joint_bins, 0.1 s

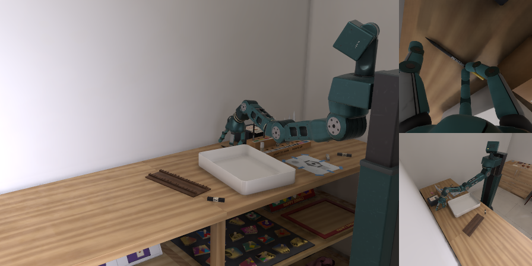R joints 8 65 42 10 -60 167, 760 -77 22, 14 1 -99, -99 -6 -14, 57, tips 0 -93 150, 8 4 152, -7 4 153. Torso joints 479. Base. Camera -838 1275 747, 77 -56 -30, -58 -81 0

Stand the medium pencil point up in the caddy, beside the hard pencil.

128 129 129 128 126 128 72 128 128 128 128 128 128 128 128 128 128 128 128 128
